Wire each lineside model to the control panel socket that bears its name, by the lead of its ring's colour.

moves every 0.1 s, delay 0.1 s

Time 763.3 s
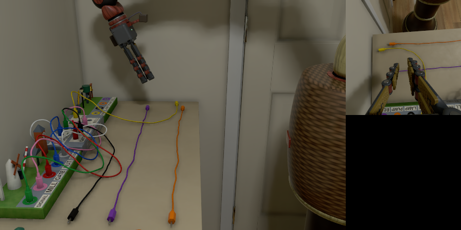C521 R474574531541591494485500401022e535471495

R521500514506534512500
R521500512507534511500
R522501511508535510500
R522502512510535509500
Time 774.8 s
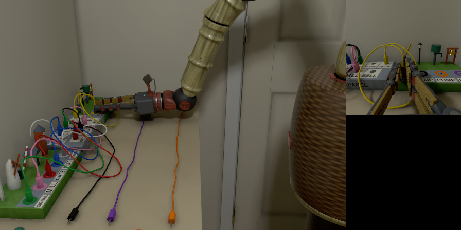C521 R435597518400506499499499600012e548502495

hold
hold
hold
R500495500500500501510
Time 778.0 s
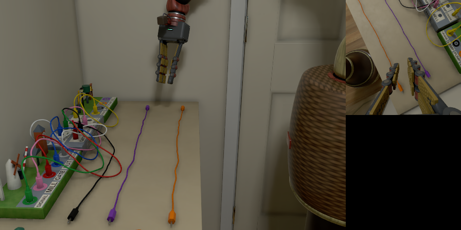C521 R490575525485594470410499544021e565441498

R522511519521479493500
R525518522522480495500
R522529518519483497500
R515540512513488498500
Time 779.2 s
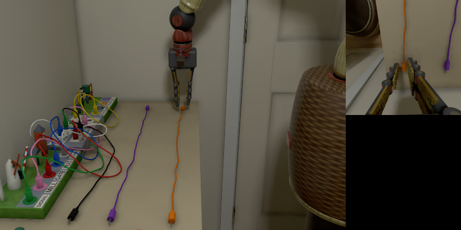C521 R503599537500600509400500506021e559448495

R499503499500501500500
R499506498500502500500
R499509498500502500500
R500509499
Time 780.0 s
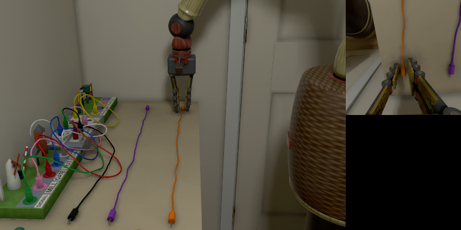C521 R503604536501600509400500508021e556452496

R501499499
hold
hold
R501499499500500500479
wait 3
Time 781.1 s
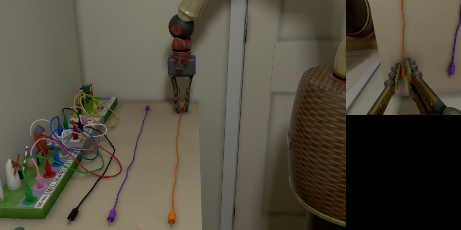C521 R503605536500600509400500508013e556453496

R501492498
R500479495
R492464489498502500500
R480453482494505501500
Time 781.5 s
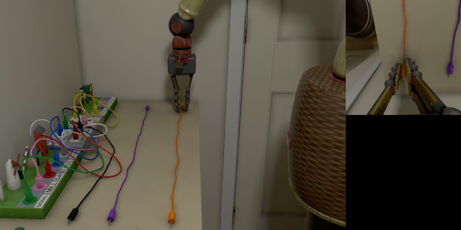C521 R503602536500600509400500508012e558450495

R468454478488509501500
R460462478482513503500
R459472480478516505500
R462479483476517507500
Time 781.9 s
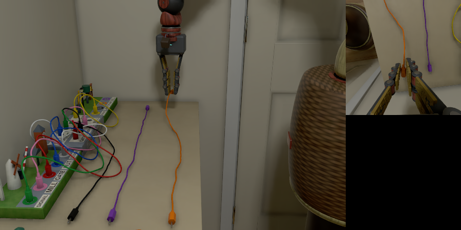C521 R491585528499600495402500520012e558444493

R465482484477518508500
R467483484477518510500
R467484484478518512500
R467486483479518513500
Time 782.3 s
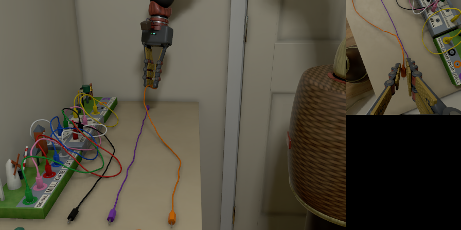C521 R476577521484593466410500543012e555447499

R467488482480518514500
R467489481481518515500
R466490481482518516500
R466490481483518517500
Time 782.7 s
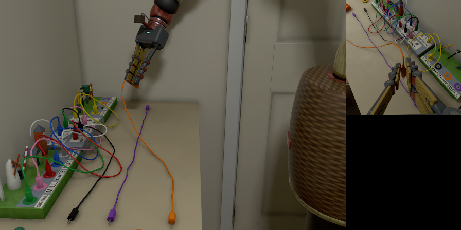C521 R462572514458576449423500564012e556451502

R466492480484518518500
R466493480485518519500
R465495479486518520500
R463496478487518521500
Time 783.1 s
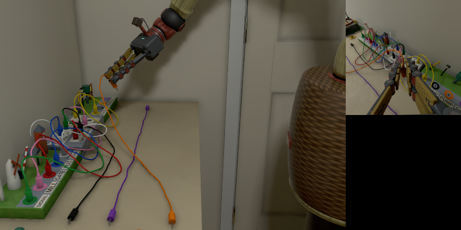C521 R448569507431551448440500580012e555457501

R459502477489518521500e476536487
R452510476491517520500
R455524479493514516500
R466537485496509511500
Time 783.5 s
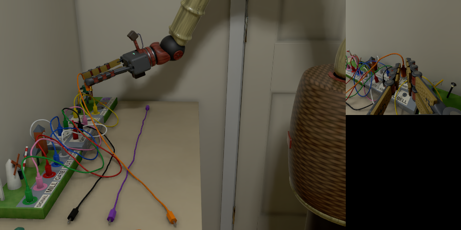C521 R431570498410521461460500592012e547470496

R481541492498505506500
R492535496
R498522498
R500509499
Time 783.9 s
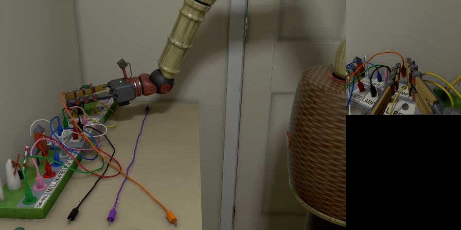C521 R420585494406510468468500595012e538489493

R501502499
R501499500
hold
hold
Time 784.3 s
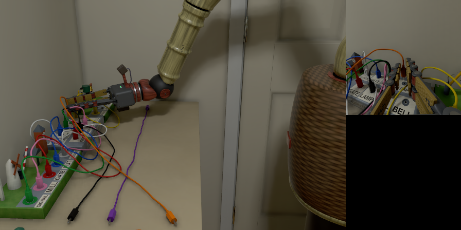C521 R420588493406510469468500595012e537492493

R502499501
R502500501
R502502500
R501503500
R501503500
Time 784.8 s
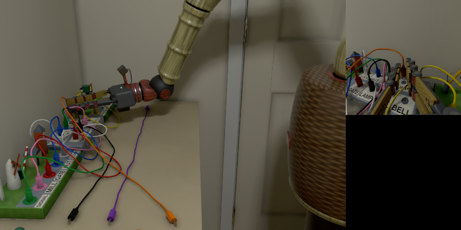C521 R420588494406510468468500595012e537492493

R502503500
R502503499
R502503499
R501503499
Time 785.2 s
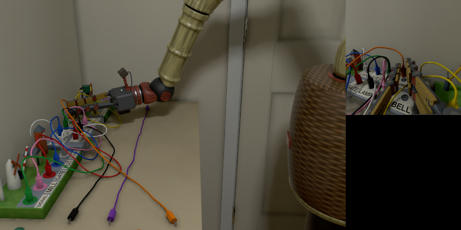C521 R421591494406510468468500595012e537494493

R501504500
R501505500
R502506499
R503506499
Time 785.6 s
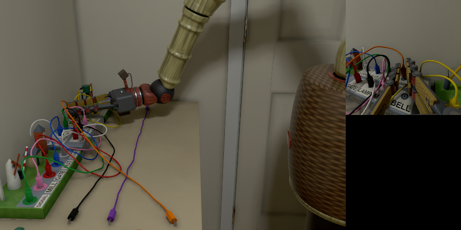C521 R421592494406510468468500595012e536496494

R503507499
R504508499
R505510499
R505511498
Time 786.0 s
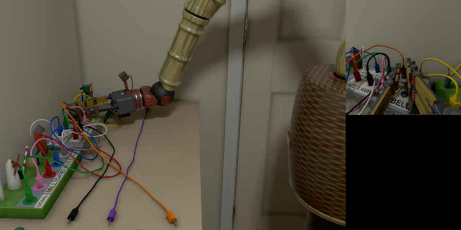C521 R421592494406508468468500595012e536497494

R506513498
R506511498
R507513498
R507515498
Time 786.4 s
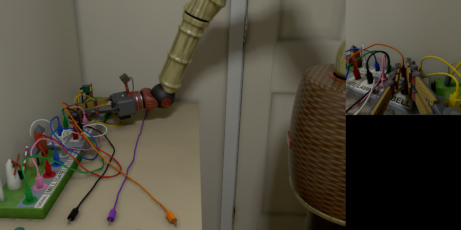C521 R421594494405507469468499595013e536499494

R508517498
R500499500500500500500
hold
hold
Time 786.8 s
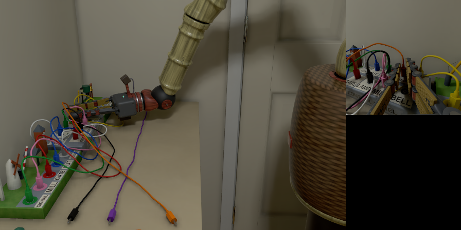C521 R421594494405506469469499595013e536500494

hold
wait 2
R501498500500500500510
R501498500500500500508
hold
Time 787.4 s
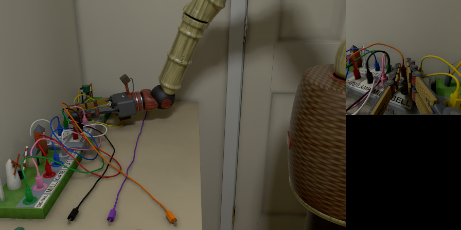C521 R421594494405507468468499595013e536499494

hold
hold
R501498500
R502498500
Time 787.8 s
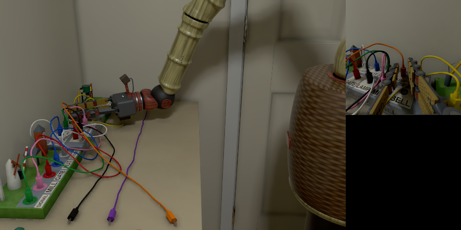C521 R421594494405507468468499595021e536499494

R511494503
R524488506
R535473510501498497500
R539457512502494494500
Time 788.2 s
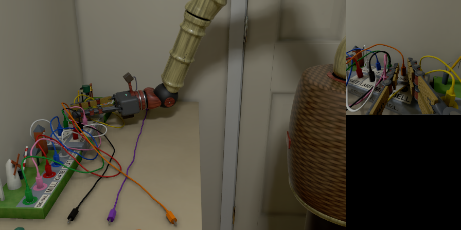C521 R425592495405507469468499595021e538496495

R539455511505489488500
R539468508508484483500
R535481507510482480500
R530488509511481480500
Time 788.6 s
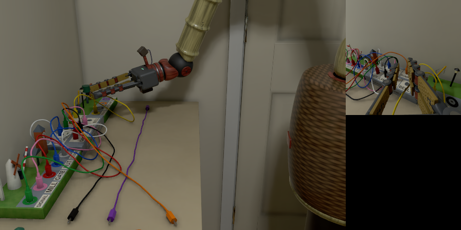C521 R441578499412523458457499590021e549473499

R526493512513481480500
R523495517515480481500
R521496521516480482500
R519497524517481483500
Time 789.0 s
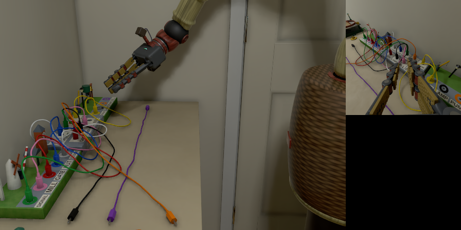C521 R452575503435552445435499576021e553459503

R517498525518482484500
R515498525519482485500
R514499525520481486500
R513499525521481488500
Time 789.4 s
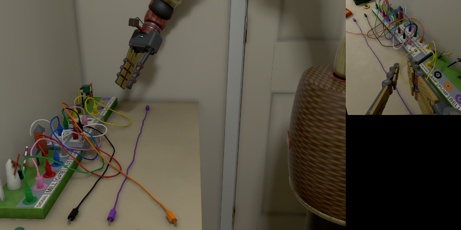C521 R459575513463577447418500557021e550453504

R512500525522481489500
R512500525523481491500
R513503524523482492500
R513505524523482494500
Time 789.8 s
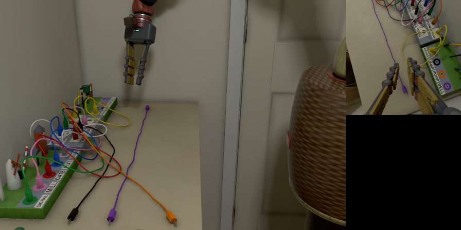C521 R464576524488593466406500533021e546451501

R514510525524481495500
R515517526524481496500
R513530521520485498500
R508541515514490500500
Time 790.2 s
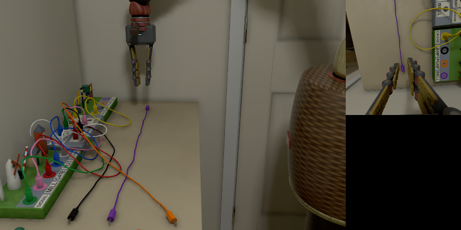C521 R470580534500600496400500508021e545450496

R505543507508494500500
R502534502
R501519500
R501506499
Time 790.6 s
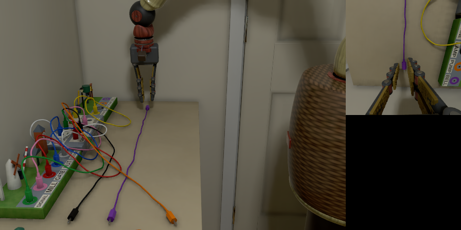C521 R472596538500600508400501498021e542457496

hold
hold
hold
hold
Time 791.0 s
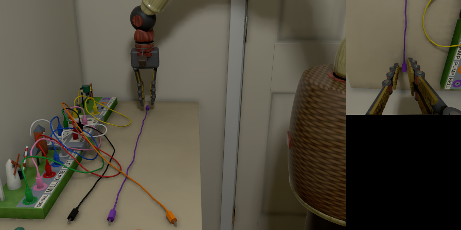C521 R472598538500600509400500498021e541458497

R499503501
R498507502
R499510501
R500510500
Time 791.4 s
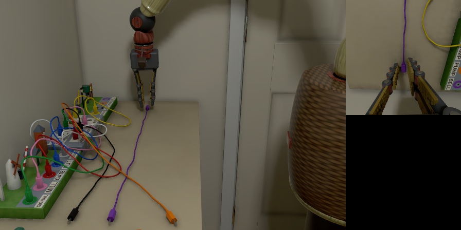C521 R472600539500600509400500498021e540460497

R501509499
R501506499
R501502499
R501500499
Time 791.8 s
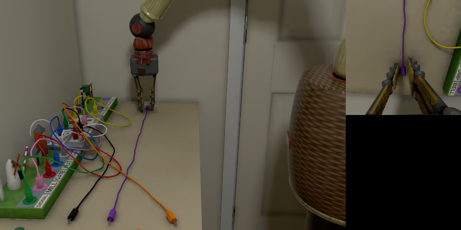C521 R471604539500600509400500498021e539463498

hold
R501500499
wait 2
R501500499500501500479
hold
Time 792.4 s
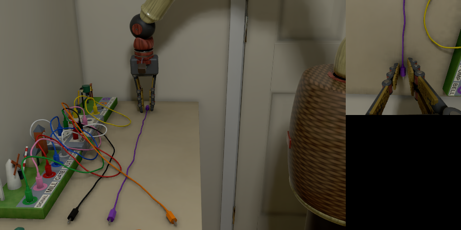C521 R471605539500600509400500498021e539463498

hold
hold
hold
hold
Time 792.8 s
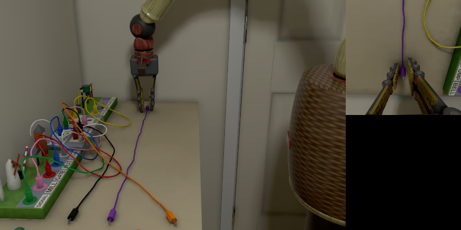C521 R471605539500600509400500499018e539463498

hold
hold
hold
hold
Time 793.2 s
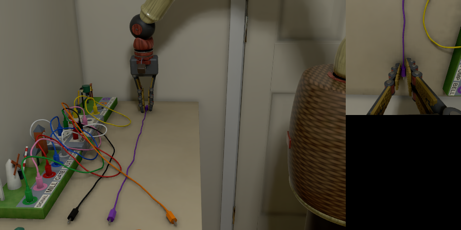C521 R471605539500600509400500499013e539463498

R502491497
R502478494
R497461489497503500500
R492451482490509500500
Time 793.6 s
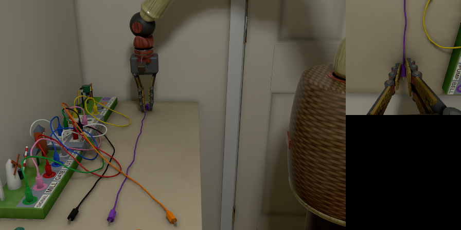C521 R471602538500600509400500499013e540460497

R488453479484515501500
R487464480480519502500
R487475482478521504500
R487480484477521506500
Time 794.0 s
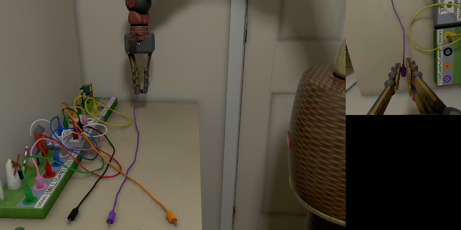C521 R467584530498600491401500517013e543453497

R489482484478521508500
R489482483479521509500
R489483482480521511500
R489485481481521512500
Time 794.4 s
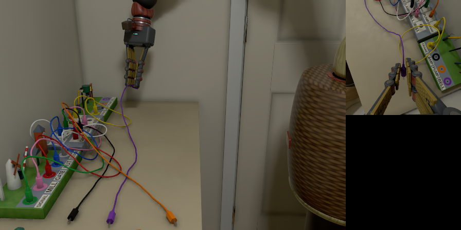C521 R462577524483592465411500545012e546452502

R489487480482521513500
R489487479483521515500
R488488478484521516500
R488490477485522517500
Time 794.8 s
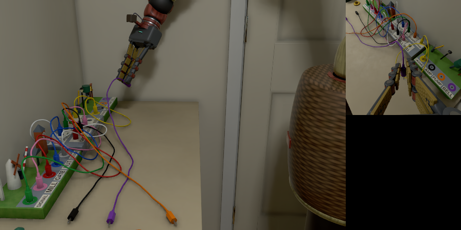C521 R457572516455576452427500568012e553450503

R487492477487522518500
R487493476488521519500
R485495477489521519500
R482497478491521520500
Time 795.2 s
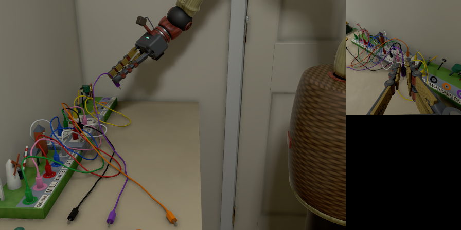C521 R452569507426553458450500587012e558451498

R478503481493521521500
R471510484494521522500
R470523489496519519500
R474538494497515514500
